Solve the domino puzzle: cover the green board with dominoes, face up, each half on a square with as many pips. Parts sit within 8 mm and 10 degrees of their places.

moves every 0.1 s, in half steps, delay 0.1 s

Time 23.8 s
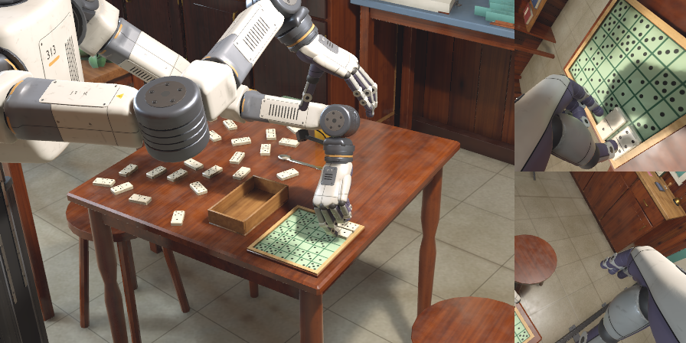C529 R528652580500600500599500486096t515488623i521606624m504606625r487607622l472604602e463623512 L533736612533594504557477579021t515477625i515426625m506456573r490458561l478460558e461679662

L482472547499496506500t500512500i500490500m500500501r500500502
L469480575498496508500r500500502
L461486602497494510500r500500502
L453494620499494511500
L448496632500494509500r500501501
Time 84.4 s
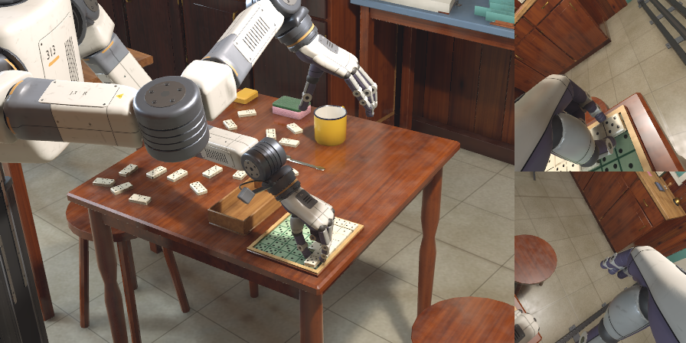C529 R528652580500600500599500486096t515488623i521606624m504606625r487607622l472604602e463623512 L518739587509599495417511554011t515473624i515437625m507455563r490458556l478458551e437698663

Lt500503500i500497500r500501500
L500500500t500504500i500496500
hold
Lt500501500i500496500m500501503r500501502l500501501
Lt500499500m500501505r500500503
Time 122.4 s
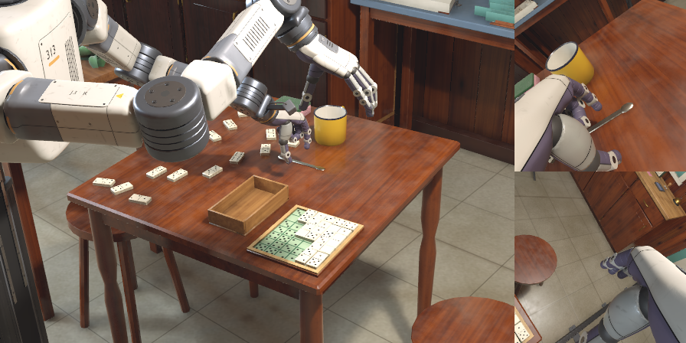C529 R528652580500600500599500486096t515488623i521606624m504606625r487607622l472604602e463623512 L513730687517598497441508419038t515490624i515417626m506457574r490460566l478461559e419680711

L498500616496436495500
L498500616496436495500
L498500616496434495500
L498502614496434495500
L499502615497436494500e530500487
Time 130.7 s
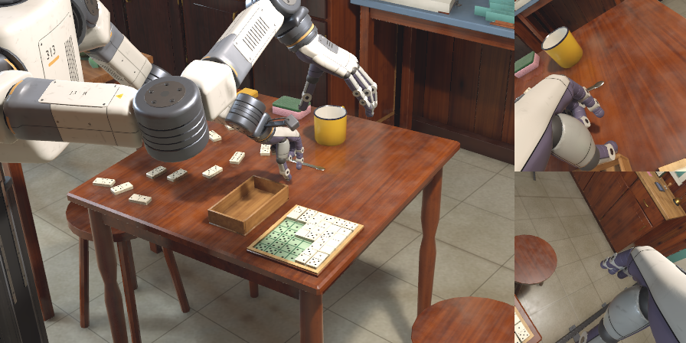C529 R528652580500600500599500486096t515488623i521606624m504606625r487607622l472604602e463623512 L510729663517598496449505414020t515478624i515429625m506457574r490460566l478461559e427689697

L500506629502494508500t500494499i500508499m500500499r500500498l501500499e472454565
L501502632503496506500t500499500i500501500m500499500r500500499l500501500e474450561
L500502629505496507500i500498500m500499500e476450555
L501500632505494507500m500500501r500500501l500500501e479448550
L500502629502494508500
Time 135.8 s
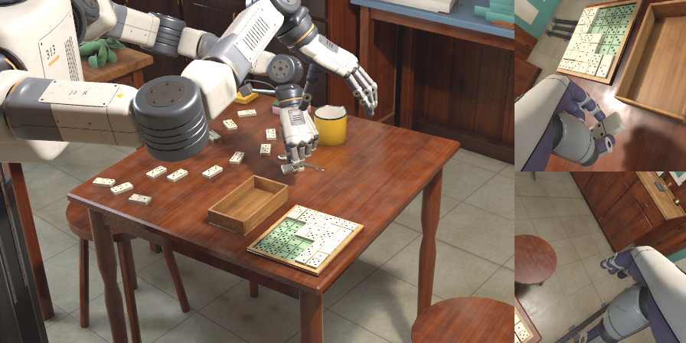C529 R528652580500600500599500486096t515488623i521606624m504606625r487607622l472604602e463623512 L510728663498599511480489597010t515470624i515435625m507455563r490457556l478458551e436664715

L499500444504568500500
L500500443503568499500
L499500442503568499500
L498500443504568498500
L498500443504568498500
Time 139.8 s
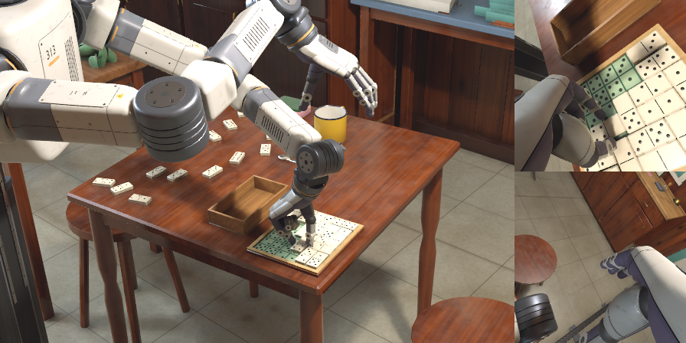C529 R528652580500600500599500486096t515488623i521606624m504606625r487607622l472604602e463623512 L511738602519597488583477449016t514475624i516432625m507455562r490457556l478458551e472664652

L501500498
L505498496
L508498493
L509498492t500501500i499500500m500501503r500501502l500501501
L508500493m500501505l500500503
Lm500501505
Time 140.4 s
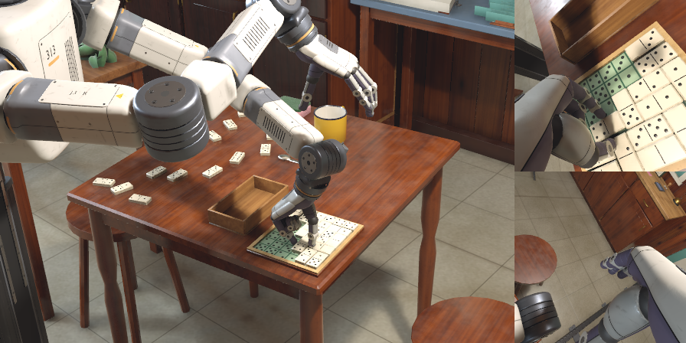C529 R528652580500600500599500486096t515488623i521606624m504606625r487607622l472604602e463623512 L512738601519597488583477449017t514475624i516431625m507456563r490457556l478458551e473664650

L500500500t501502500i500499500m500500505r500500502l500500503
L495498504i500498500m500500505r500503504l500500503
L495492504m500500502r500503504l501503504
L496480502m500500502r500502504l501502503
L492472507500494500500m500500502r500501503l501501503
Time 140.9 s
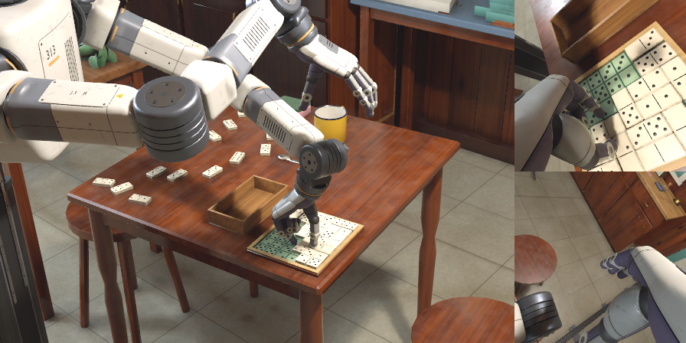C529 R528652580500600500599500486096t515488623i521606624m504606625r487607622l472604602e463623512 L512738601519597488583477449020t515478624i515429625m507457571r490460561l478459556e473664650

L479470516501484503500m500500503r500500502
L456472528504476505500t500512500i500488500r500500502
L434474543503472506500
L415476557503470506500r500499501e478512600
L405478566502470505500r500499501
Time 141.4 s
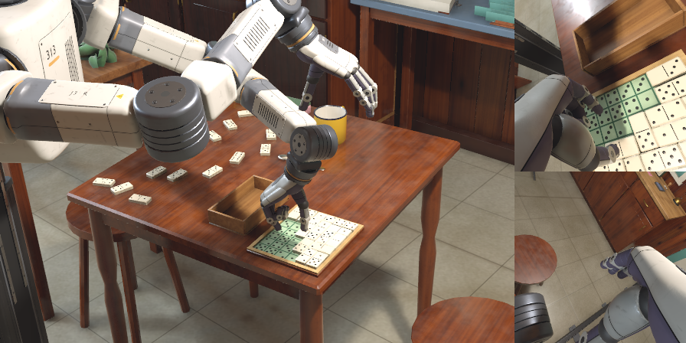C529 R528652580500600500599500486096t515488623i521606624m504606625r487607622l472604602e463623512 L504731606519598492590480461032t515486625i515420625m507457574r490461565l479460559e472664661

L396484570501472507500
L393494571501472507500
L393500571502470508500
L394504573502470508500
L395506572500470509500
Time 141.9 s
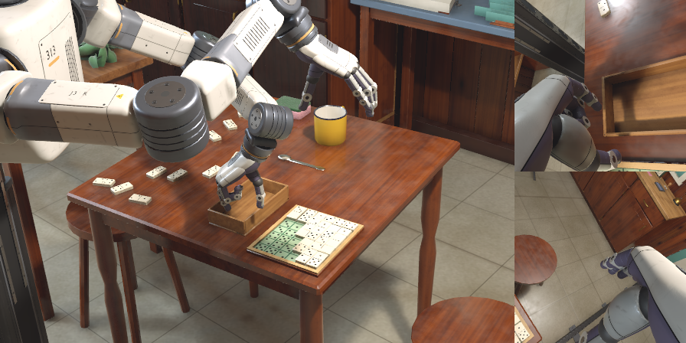C529 R528652580500600500599500486096t515488623i521606624m504606625r487607622l472604602e463623512 L479727623516599498598484485038t515489624i515417625m507457574r490460566l479460559e461667688

L395514572500472509500
L396516570501472507500
L396512570501472507500
L396506570499472506500
L395502572498472508500
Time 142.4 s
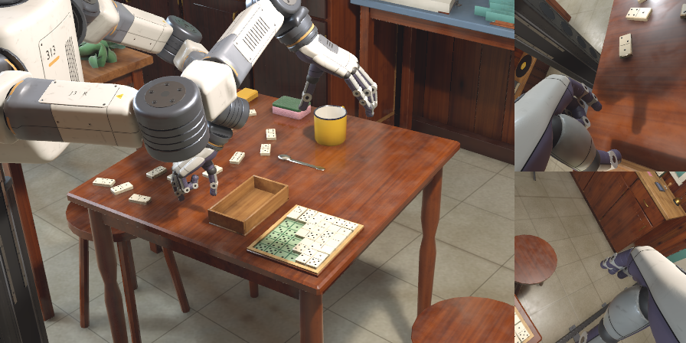C529 R528652580500600500599500486096t515488623i521606624m504606625r487607622l472604602e463623512 L452730641510600501599490509038t515489624i515417625m507457574r490460566l479460559e442664711

L395500572498472508500
L394500573498470508500
L394502573499470506500
L395504572499472506500
L405508566498472508500
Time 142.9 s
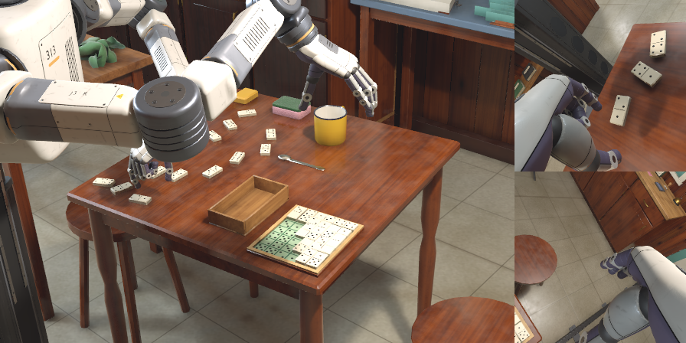C529 R528652580500600500599500486096t515488623i521606624m504606625r487607622l472604602e463623512 L425730659504600501594496534038t515490624i515417625m507457574r490460566l479460559e420646730

L420514556496472507500
L441520543497474505500
L462524527498478503500
L480520514498486503500
L493510505499494502500
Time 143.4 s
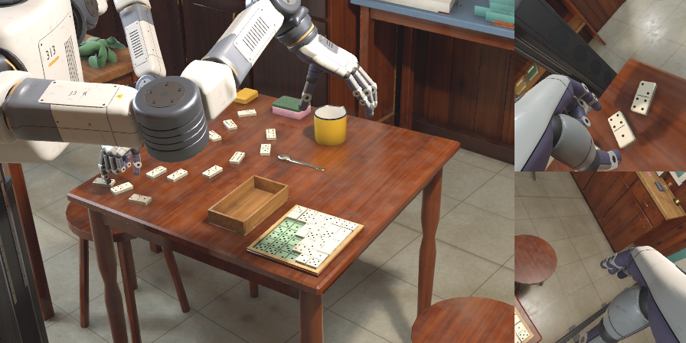C529 R528652580500600500599500486096t515488623i521606624m504606625r487607622l472604602e463623512 L407734671499600500584501555038t515490624i515417625m507457574r490460566l479460559e411628734

hold
hold
hold
L500516500
L500532500
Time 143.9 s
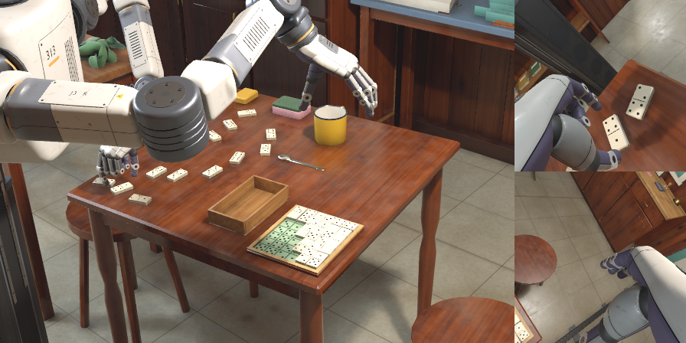C529 R528652580500600500599500486096t515488623i521606624m504606625r487607622l472604602e463623512 L406736672499600499582502557038t515490624i515417625m507457574r490460566l479460559e411628735

L500534500
L500524500t500494500i500505500
L500512500
L500506500i500505500
Lt500496500i500505500
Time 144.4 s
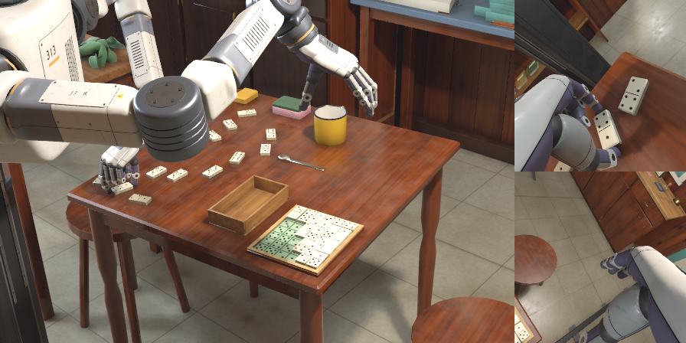C529 R528652580500600500599500486096t515488623i521606624m504606625r487607622l472604602e463623512 L406742672499600499582501557032t515486624i515421625m507457574r490460566l479460559e412633734

Lt500496500
L500502500499498502500t500499500i500501500
Lt500495500i500504500r500500499
Lt501490499i501508499m500500497r500500497l500500498
Lt501488498i501511498l501500497
L498494499m500500497r500500497
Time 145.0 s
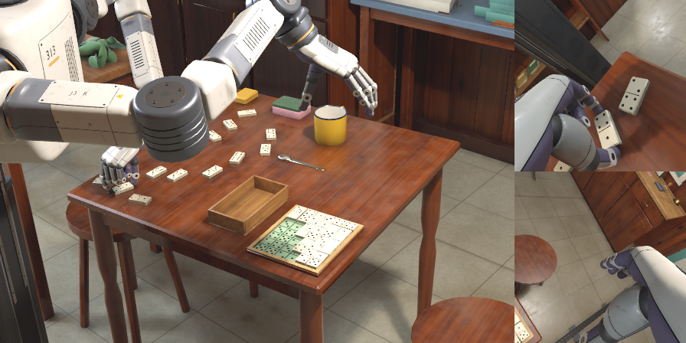C529 R528652580500600500599500486096t515488623i521606624m504606625r487607622l472604602e463623512 L406742672499600499582502557030t515486625i515424625m507457573r490460565l479460559e412633734

L498480499t501487498i501511498m500500497r500500497l501499498
L510462494500498500500m500500497l500500498
L527452485501494498500m500500497r500500497l500500498
L554454469502492497500
L587464453502490497500m500500497r500499497l500499498
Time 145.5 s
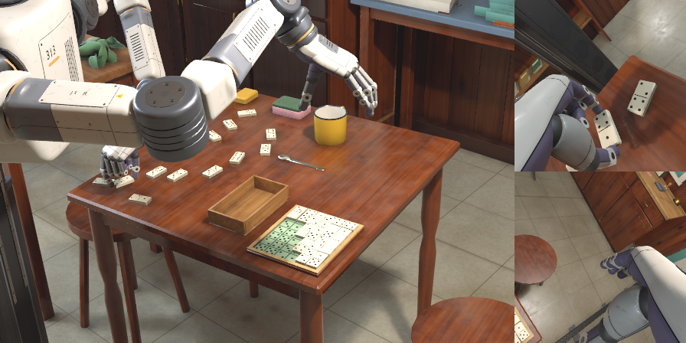C529 R528652580500600500599500486096t515488623i521606624m504606625r487607622l472604602e463623512 L408735671499600499581501559029t515484624i515424625m507457568r490460560l479460555e411629734

L609478442502490497500
L616490437502490497500e545570482
L616498437502490497500m500499498r500499498l500499498
L617500435504488498500
L614498436505488496500
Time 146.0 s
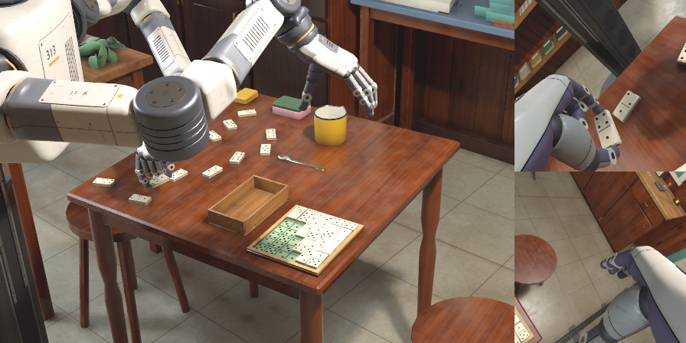C529 R528652580500600500599500486096t515488623i521606624m504606625r487607622l472604602e463623512 L436730656502600502575498566029t515484624i515424625m507456564r490459557l478459552e423645729

L614494436503490495500m500499499r499498499
L614490436503490495500
L613486438502490497500
L613488438502490497500
L616492437503490495500
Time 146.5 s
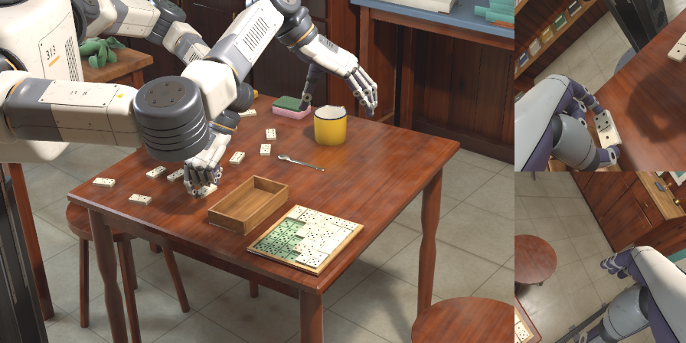C529 R528652580500600500599500486096t515488623i521606624m504606625r487607622l472604602e463623512 L462728642504600505569494572030t515484624i515424625m507455563r490457556l478458551e436658719

L614498436505488496500
L614500436505488496500e574520418
L612506437505490496500
L607516441503490495500
L591524448502490497500
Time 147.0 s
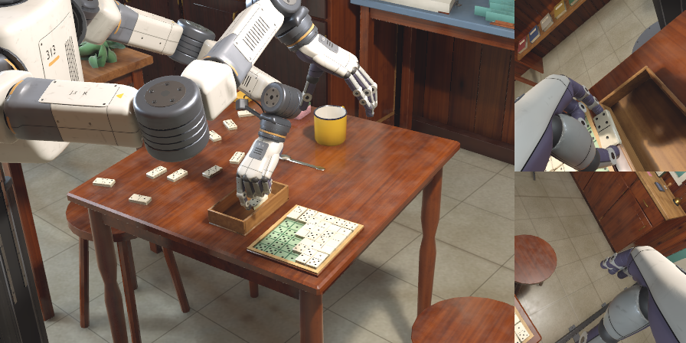C529 R528652580500600500599500486096t515488623i521606624m504606625r487607622l472604602e463623512 L491728626506599508562490578030t515484624i515424625m507455563r490457556l478458551e454665699

L573524461502490497500
L549524475502492497500
L523522488502496497500
L505518498
L499510502
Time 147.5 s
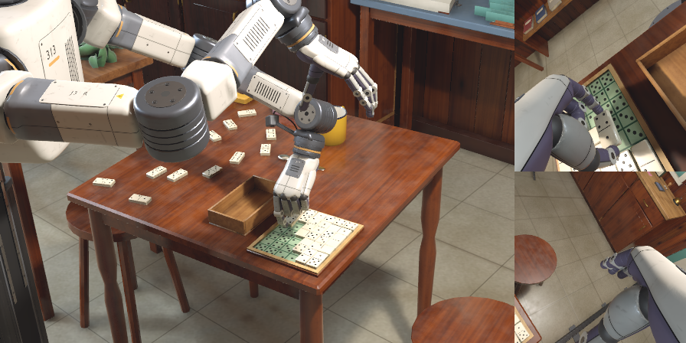C529 R528652580500600500599500486096t515488623i521606624m504606625r487607622l472604602e463623512 L507734617507599511556487582030t515484624i515424625m507455563r490457556l478458551e463668683

hold
hold
hold
L500510500
L500520500
L500522500
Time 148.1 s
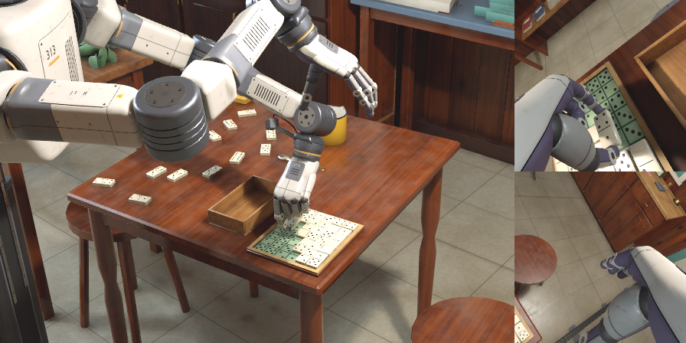C529 R528652580500600500599500486096t515488623i521606624m504606625r487607622l472604602e463623512 L507736617507599511556487582030t515484624i515424625m507455563r490457556l478458551e462669683

L500514500
L503508499
L504502498t500491499i500509499
L505500496t500497500i500503500
Lt500501500i500499500
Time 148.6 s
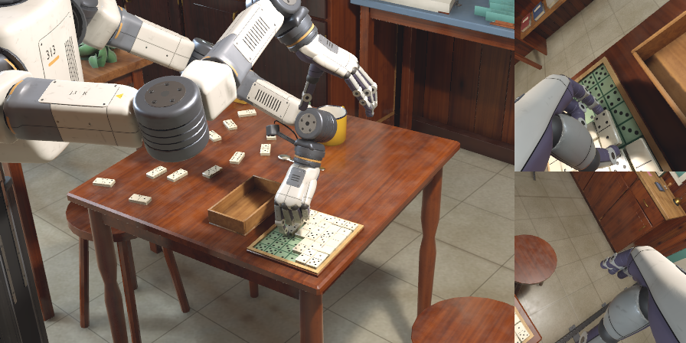C529 R528652580500600500599500486096t515488623i521606624m504606625r487607622l472604602e463623512 L508739617507599511556487582030t515484624i515424625m507455563r490457556l478458551e462670682

Lt500503500i501497500
Lt500504500i501496500
hold
Lt500501500i500498500m500501503r500502502l500501502
Lm500501506r500501504l501502503
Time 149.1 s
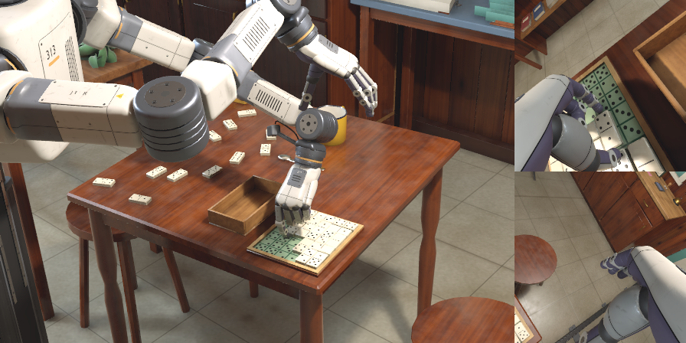C529 R528652580500600500599500486096t515488623i521606624m504606625r487607622l472604602e463623512 L508739617507599511556487582036t515489624i516420625m507455563r490457556l478458551e462670681

Li499499500r500503504l501502506
L503498502m500500506r500501506l500500504
L504498505m500501505r500501503l500500503
L505498507m500501504r500500502l500500502
L506498510m500500503r500500502
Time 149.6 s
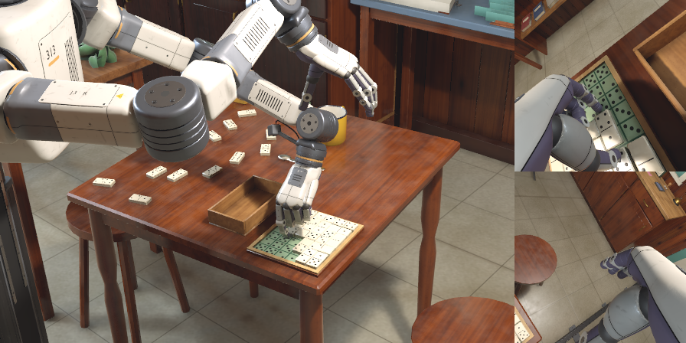C529 R528652580500600500599500486096t515488623i521606624m504606625r487607622l472604602e463623512 L509738617507599511556487582036t515488624i515419625m507456571r490460562l478460557e463669681

L504498509
Lt500501500i500498500r500500502l501500501
L499500497r500500502
L497498494
L497488494t500501500l500501501
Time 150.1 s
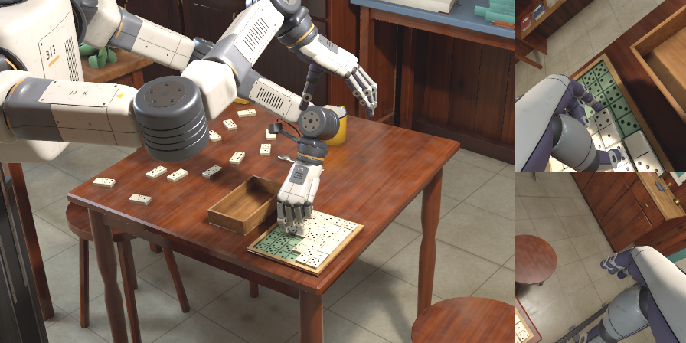C529 R528652580500600500599500486096t515488623i521606624m504606625r487607622l472604602e463623512 L509738618507599511556487582037t515489624i515417625m507456574r490460565l479460559e462669682

L497478498
L493470512500504500500
L482470527499508502500
L466472552498512503500e481480558
L449476574496512502500
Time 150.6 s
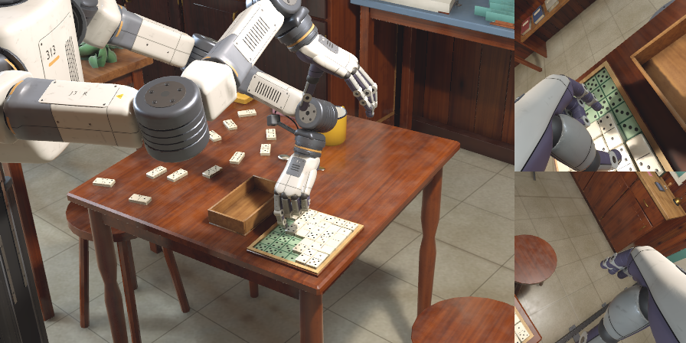C529 R528652580500600500599500486096t515488623i521606624m504606625r487607622l472604602e463623512 L507732621507599510559487580038t515490624i515417625m507456574r490460566l478461560e461666688

L438480593496512502500
L429486605496512502500
L423492611498512503500
L423498611498512503500
L424504609497512505500
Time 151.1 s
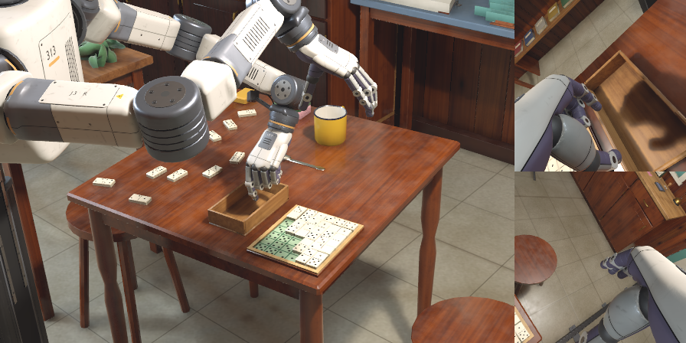C529 R528652580500600500599500486096t515488623i521606624m504606625r487607622l472604602e463623512 L492728643507599507566490574038t515490624i515417625m507456574r490460566l478461560e449661707

L424508609497512505500
L426510610497512505500
L425510612498512503500
L423508611498512503500
L424504609498512503500
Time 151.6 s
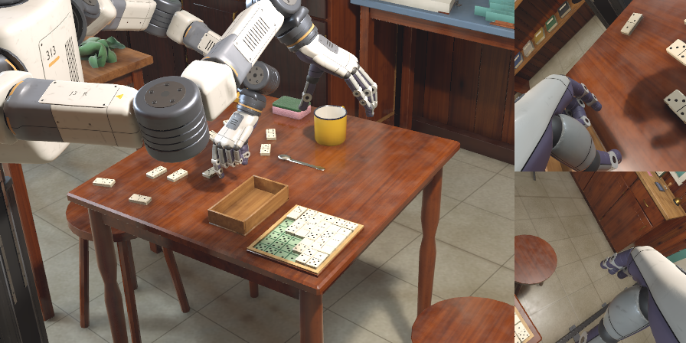C529 R528652580500600500599500486096t515488623i521606624m504606625r487607622l472604602e463623512 L470730673505600504575494566038t515490624i515417625m507456574r490460566l478461560e427647727

L423502611497512505500
L425500612497512505500
L425502612498512503500
L426504610498512503500
L434510596498512503500
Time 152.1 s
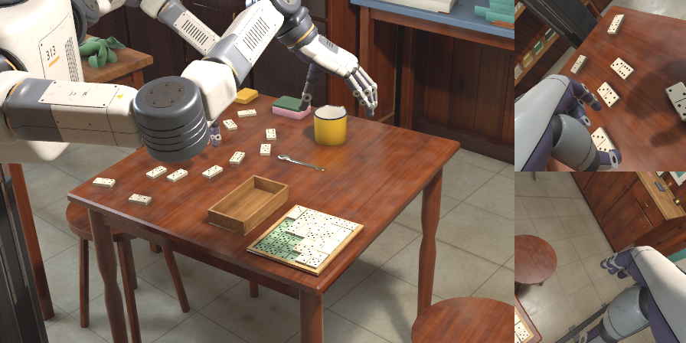C529 R528652580500600500599500486096t515488623i521606624m504606625r487607622l472604602e463623512 L451731700502600501581498558038t515490624i515417625m507456574r490460566l478461560e414630734

L446516580498512503500
L463522553498512503500
L477524533500512504500
L491516516501508503500
L497508505501504503500
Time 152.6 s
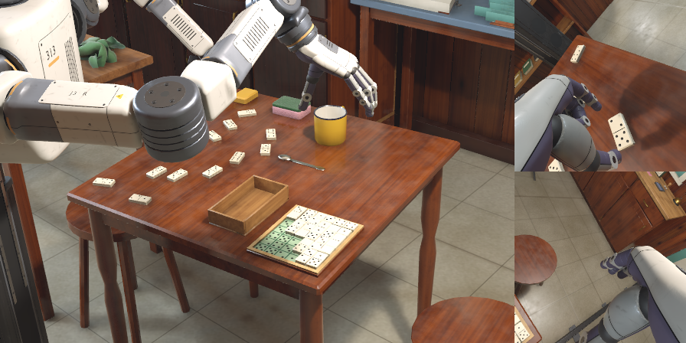C529 R528652580500600500599500486096t515488623i521606624m504606625r487607622l472604602e463623512 L441735715499600499586501550038t515490624i515417625m507456574r490460566l478461560e412627734

hold
hold
hold
L500516500
L500530500
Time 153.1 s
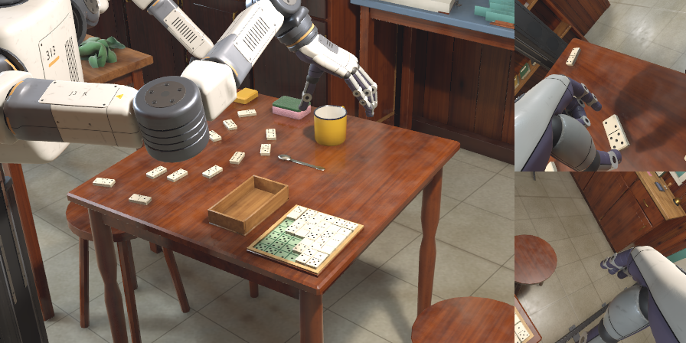C529 R528652580500600500599500486096t515488623i521606624m504606625r487607622l472604602e463623512 L440736716498600499587502549038t515490624i515417625m507456574r490460566l478461560e413628734

L500532500
L500522500t500495500i500505500
L500514500
Lt500495500i500505500
Lt500496500i500505500
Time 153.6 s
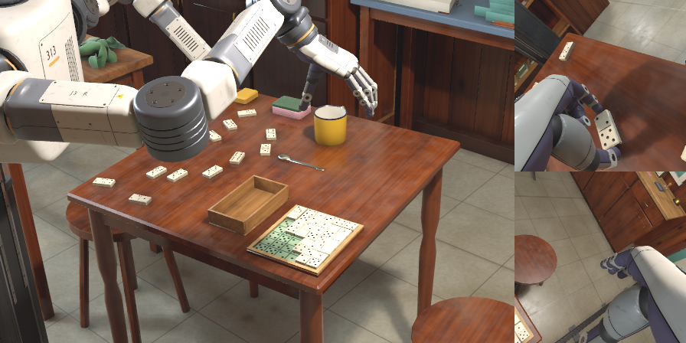C529 R528652580500600500599500486096t515488623i521606624m504606625r487607622l472604602e463623512 L440742716498600499587502549032t515486624i515421625m507456574r490460566l478461560e414633734

hold
Lt500499500i500502500
Lt500494499i501505499m500500498r500500499l501500499
Lt500490499i501510499m500500497r500500497l501500497
L500494500t500488499i501511499m500500497
L500478500t500488499i501512499m500500497r500500497l501500497
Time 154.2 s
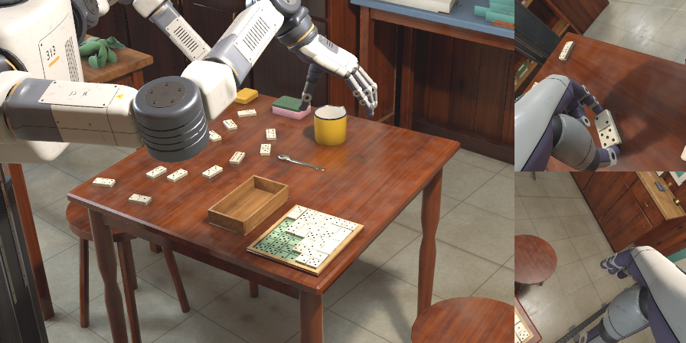C529 R528652580500600500599500486096t515488623i521606624m504606625r487607622l472604602e463623512 L440742716498600499587502549030t515485624i515424625m507456572r490460564l479461558e414633734

L507462492498494499500t501487498i501512498m500500497r500500497l501499497
L517452475500480500500m500500497
L531454446499464502500m500500497r500500497l500500498
L549464417498450503500m500500497r500499497l500500498
L562478399496442502500
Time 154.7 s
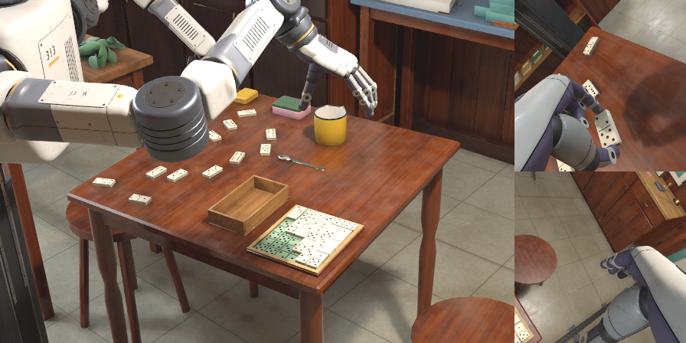C529 R528652580500600500599500486096t515488623i521606624m504606625r487607622l472604602e463623512 L444732709498600499578502563029t515484624i515424625m507456567r490460560l479460554e412627734

L567492391495440502500m500500497r500499498l500499498
L565498390495438502500
L565500390495438502500
L565498390495438502500m500499498r500499499l500499499e521528491
L565496390495438502500
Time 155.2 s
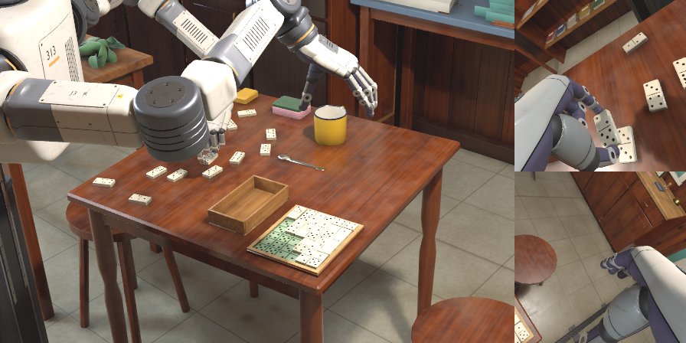C529 R528652580500600500599500486096t515488623i521606624m504606625r487607622l472604602e463623512 L461730682498600494536506593029t515484624i515424625m507456564r490459557l479460552e416634733

L565490390496440500500
L565486390494438499500r499499499
L562486395495440497500
L558492402497444498500
L555498407497448498500
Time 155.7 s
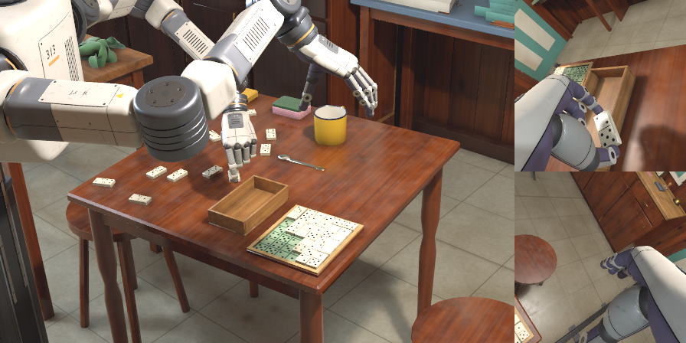C529 R528652580500600500599500486096t515488623i521606624m504606625r487607622l472604602e463623512 L477728655501599490485510598029t515484624i515424625m507455563r490458556l478459551e421641730

L549500413495452497500
L545500417495456497500
L544498419498458496500e519572467
L548498412498454496500e503610451
L553502411498448496500e496632431
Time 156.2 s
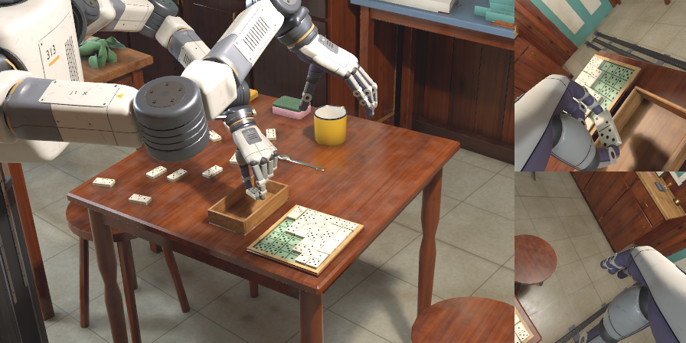C529 R528652580500600500599500486096t515488623i521606624m504606625r487607622l472604602e463623512 L489727633507599489449513585029t515484624i515424625m507455563r490458556l478459551e429653724

L556508410498446496500e500632410
L558520406498450496500e506626393
L550526416498460496500
L541526431499472497500
L525524459501484498500
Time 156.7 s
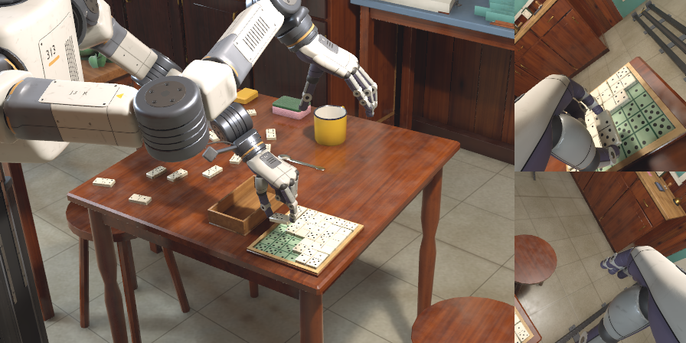C529 R528652580500600500599500486096t515488623i521606624m504606625r487607622l472604602e463623512 L503731612513599490421517559029t515484624i515424625m507455563r490458556l478459551e430683702

L510522483
L500516500
hold
hold
hold
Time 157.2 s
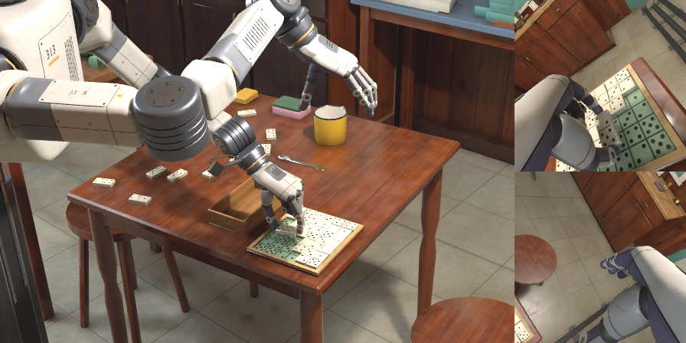C529 R528652580500600500599500486096t515488623i521606624m504606625r487607622l472604602e463623512 L505734608514599491418517555029t515484624i515424625m507455563r490458556l478459551e431689694

L501512498499500502500
L500522500501502503500
L500524500
L500514500
L502508501
L502502504t500491499i501509499r500499500
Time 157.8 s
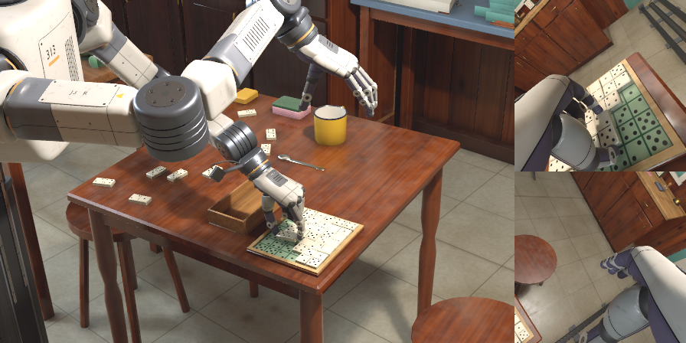C529 R528652580500600500599500486096t515488623i521606624m504606625r487607622l472604602e463623512 L505738608513599491419516556029t515484624i515424625m507455563r490458556l478459551e431689694

L504500505t500497500i500503500r500499500
Lt500501500i500499500r500501500
Lt500503500i500497500r500501500
L501500503t499505500i500496500
Li500497500
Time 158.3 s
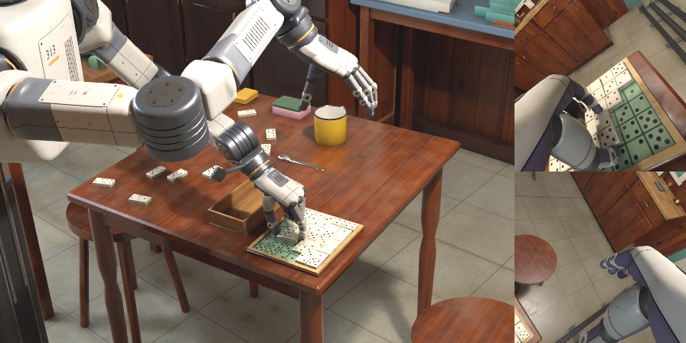C529 R528652580500600500599500486096t515488623i521606624m504606625r487607622l472604602e463623512 L505738609513599491419516556032t516485624i515421626m507455563r490458556l478459551e431689694

Lt500504500
Lt500503500
L501500498
L502498497
L506496494t500502500
